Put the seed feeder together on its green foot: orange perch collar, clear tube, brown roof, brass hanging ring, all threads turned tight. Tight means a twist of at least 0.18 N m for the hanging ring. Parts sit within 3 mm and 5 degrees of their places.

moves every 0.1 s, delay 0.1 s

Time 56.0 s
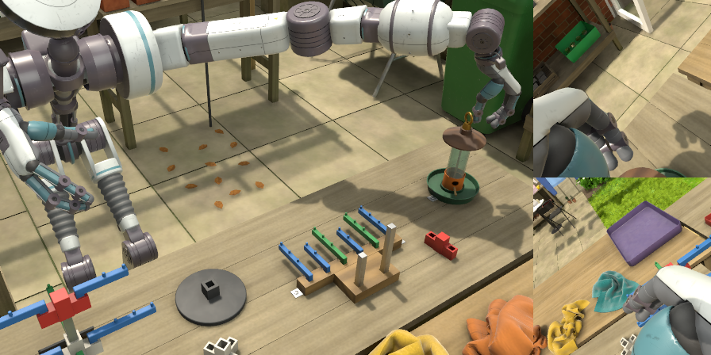C537 R419657462582551526507536407119t521486652i530630654m506630655e288697460 L645705580475597494407474475028t520464652i533416655m509415654e529659629

L481500516500498500500t501504501
L491501519499498500500t499505501
L500501517499498501500
L505500513t497502500
Lt496500499
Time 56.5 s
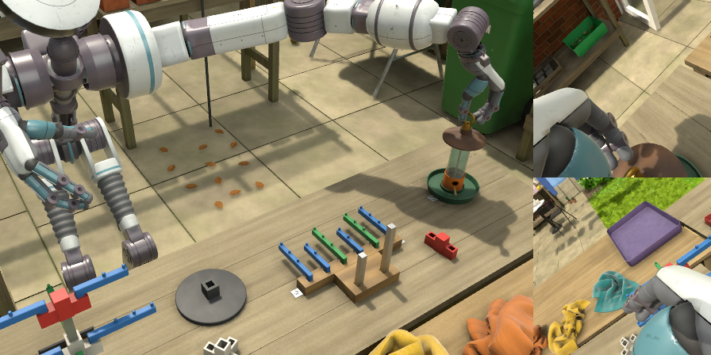C537 R419656463582551526507536407119t521486652i530630654m506630655e287697460 L639705587476597492408474472035t524471654i533416655m509415654e528659642

L498501499t496498499
L493501493501500498500t496496499
L492501489502500494500
L493501489503500490500t501498500
L494501494504500488500
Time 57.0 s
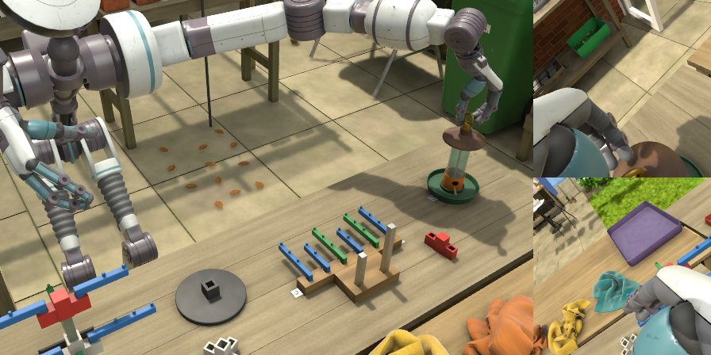C537 R419656463582551526507536407119t521486652i530630654m506630655e288697460 L637706585482598494406481471033t520469653i533416655m509415654e528660648

L496502499504500488500t502497500i500504500m500503500
L497501501503500490500t501495500i500506500m500505500
L498501501502500493500i500507500m500505500
Lt500496500i500507500m500505500
L500501500500500499500t500496500i500507500m500505500
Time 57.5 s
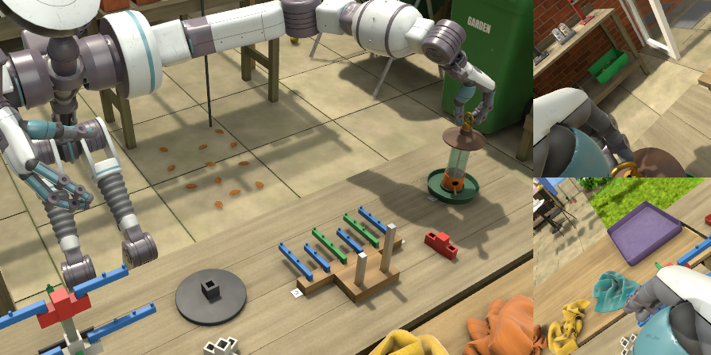C537 R419656463582551526507536407119t521486652i530630654m506630655e288697460 L636706585500600500405500470022t522464653i533422655m509420654e526663656

Lt500496500i500507499m500505500
Lt500496500i500507499m500505500
Lt500496500i500506500m500505500
Lt500496500i501500500m500505500
Lt500495500i500499500m500505500
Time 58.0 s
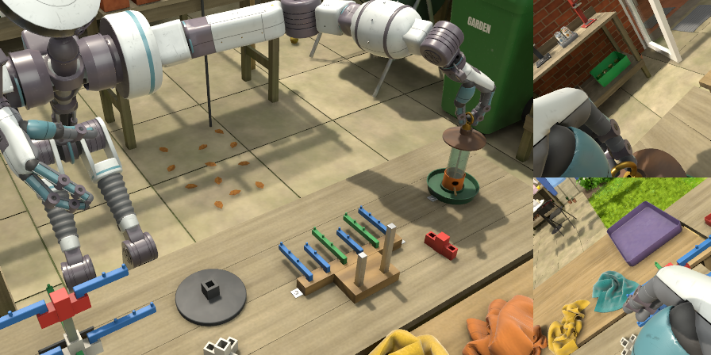C537 R419656463582551526507536407119t521486652i530630654m506630655e288697460 L636706585500600500405500470009t522458653i534430655m509428655e526663656

Lt500501500m500505500
L500500500500503500500m500505500
L501500500500510500500t500493498i499505498m500502498
L501500500500520500500t500491498i499506498
L501500500500530501500t500490497m500501498
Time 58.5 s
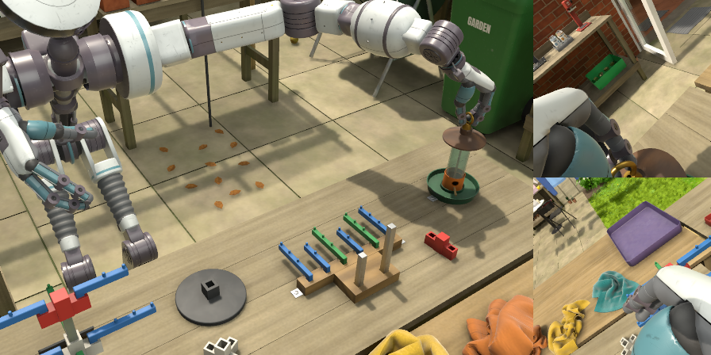C537 R419656463582551526507536407119t521486652i530630654m506630655e288697460 L636706585500600500402500480005t522457653i534430655m509434654e525664660

L502500500499536501500i499506498
L502500499499539500500t501491497i499507498m500502499
L502500499499539500500t501490498m500503499
L501500499499538500500t501489497i499508497e501505500
L501500498499537500500t501488497i498508497
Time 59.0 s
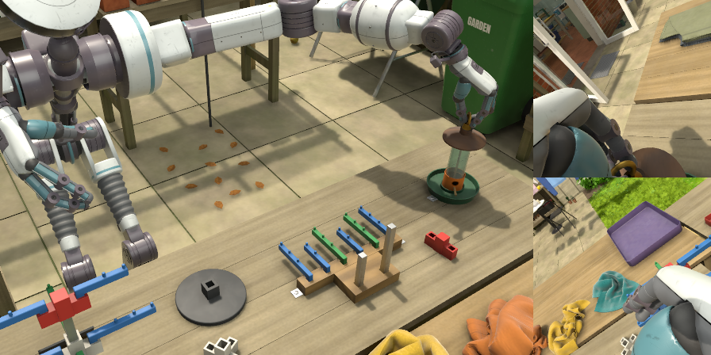C537 R419656463582551526507536407119t521486652i530630654m506630655e288697460 L637706584500600501411499546003t522455653i534429655m509434653e524668665

L501500498499536501500t501487496i498509497m499503499
L501500498499535501500i498510497
L501500498499532500500t500485495i498511496
L501500497499528500500
L500500497500521501500t498483494i498513495
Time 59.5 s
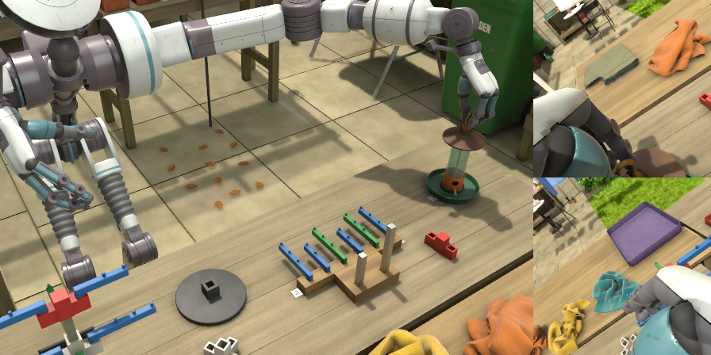C537 R419656463582551526507536407119t521486652i530630654m506630655e288697459 L638706584501600500456500590003t524455653i534428655m508437652e528665651

L500500497500515501500t498482494m500503498
L499501498500508500500t498481493
L499500498500503500500t498480493i497514495m500503498
Lt497479492
hold
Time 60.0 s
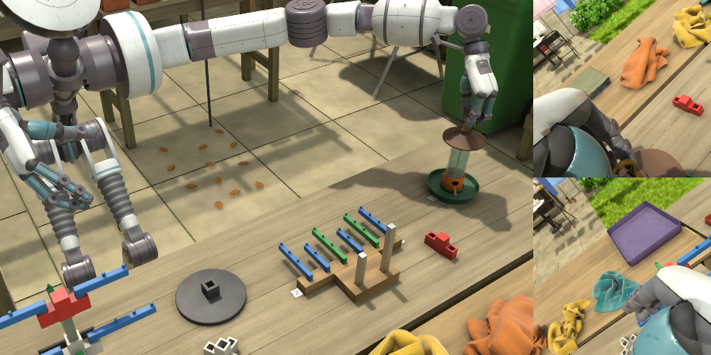C537 R419656463582551526507536407119t521486652i530630654m506630655e288697459 L638706583501600500473500596002t525456653i534428655m508438651e529665644

Lt498484495i498511496m500502499
L500500498t499496499i500503499m500501500
L500499498t500501500i500499500m500499500
hold
Lt500499500i500499500m500498500
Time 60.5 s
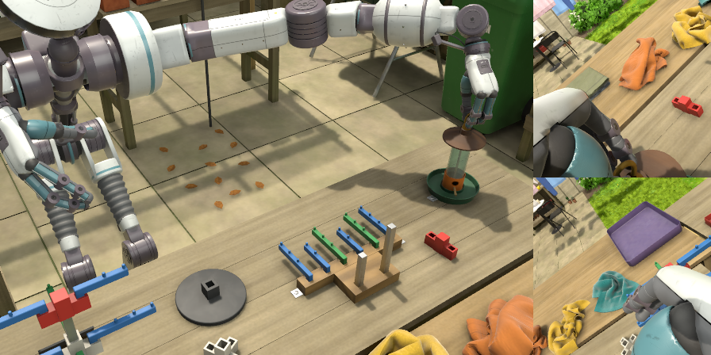C537 R419656463582551526507536407119t521486652i530630654m506630655e288697459 L638706583501600500473501596006t525459654i534427655m509438651e529665643

Lt500499499i500499500m500498500
Lt500501499i500496500m500496500
L500500500t499505499i500493500m500489502
Lt497509499i500492499m500485502
Lt497510499i500492499m500485502
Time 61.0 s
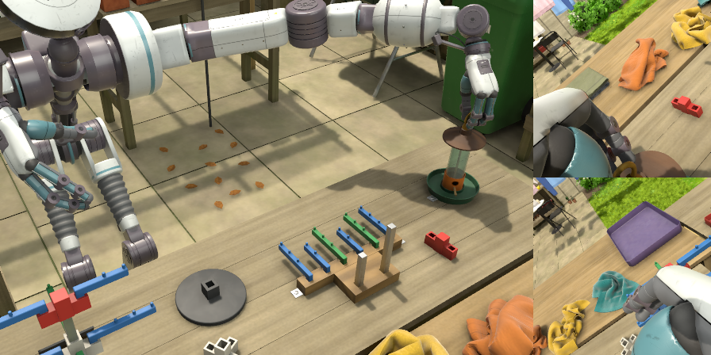C537 R419656463582551526507536407119t521486652i530630654m506630655e288697459 L638706583500600500473500596020t524464653i534421655m509426653e529664642

Lt498505500m500490501
hold
Lt499499501m500498501
L500496500500498500500t499502500i500497500m500495500
L500490500500496500500t500504500i500495500m500494500
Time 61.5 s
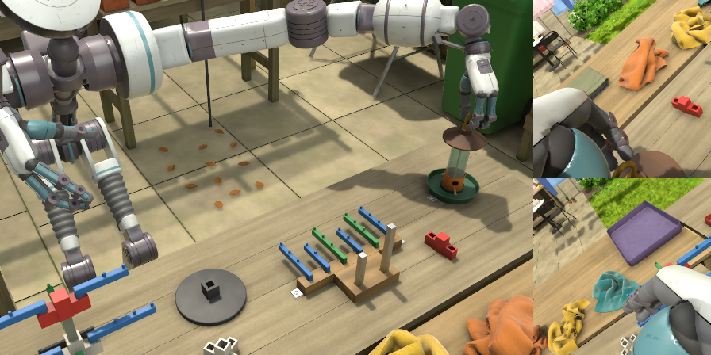C537 R419656463582551526507536407119t521486652i530630654m506630655e288697459 L638705583500600500472500596034t521469653i534415654m509415654e529664643

L500484500500494500500t500504500m500495500
L499480500500492500500
L498480502500491501500
L496482506499491502500
L494484510497490504500
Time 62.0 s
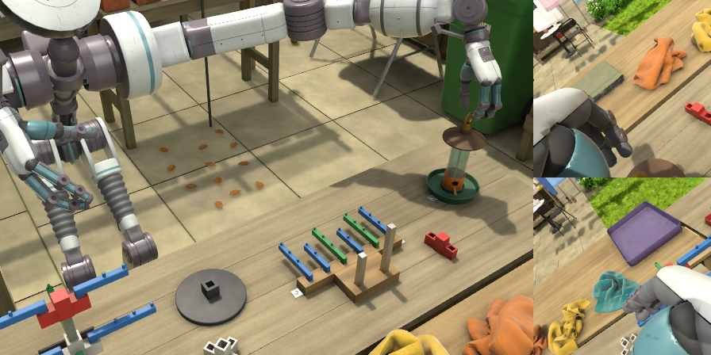C537 R419656463582551526507536407119t521486652i530630654m506630655e288697459 L637695584499600499459500591042t521473653i534411654m509411654e527661649

L492483514495488506500
L490483516495486507500
L488483518495486507500
L487484519494486507500
L488484519494486507500
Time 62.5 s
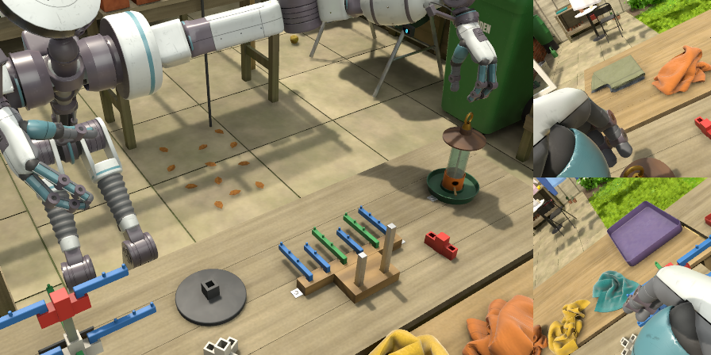C537 R419656463582551526507536407119t521486652i530630654m506630655e288697459 L630686593488599488437502578042t521473653i534411654m509411654e524664665

L489486518495488507500
L490488515495490507500
L492491511496492506500
L494494508498494504500
L496496505499496502500
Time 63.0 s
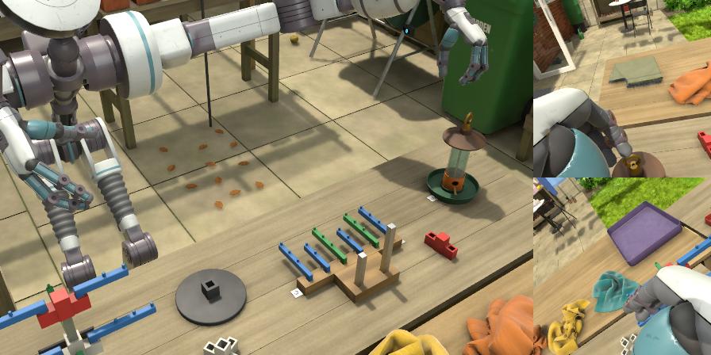C537 R419656463582551526507536407119t521486652i530630654m506630655e288697459 L625680600481595477424500565042t521473653i534411654m509411654e521669674

hold
hold
hold
hold
hold
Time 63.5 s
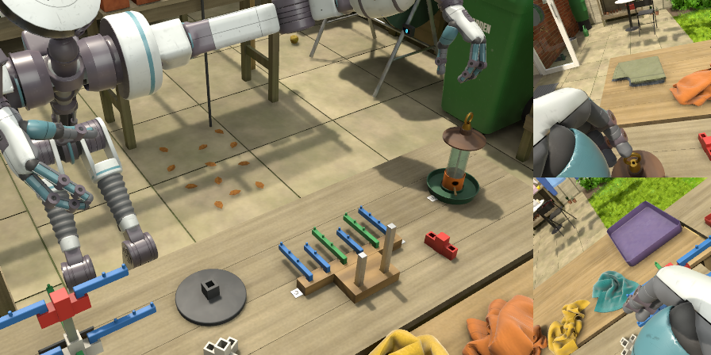C537 R419656463582551526507536407119t521486652i530630654m506630655e288697459 L625680600480595477423500563042t521473653i534411654m509411654e521669674

hold
hold
hold
hold
hold
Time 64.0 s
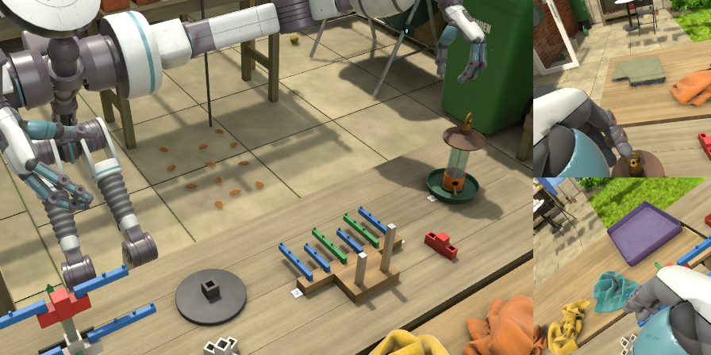C537 R419656463582551526507536407119t521486652i530630654m506630655e288697459 L625680600480595477423500564042t521473653i534411654m509411654e521669674

hold
hold
hold
hold
hold
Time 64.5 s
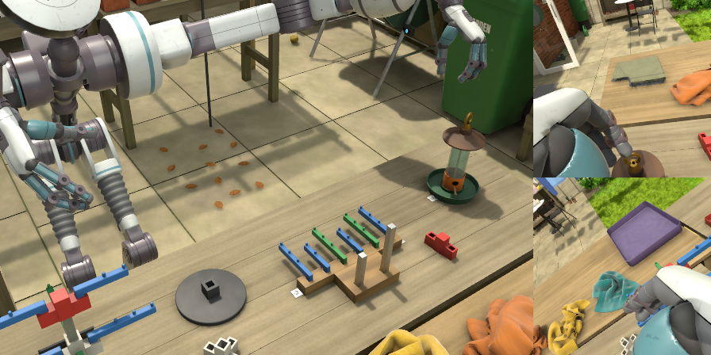C537 R419656463582551526507536407119t521486652i530630654m506630655e288697459 L625680600480595477423500564042t521473653i534411654m509411654e521669674

done
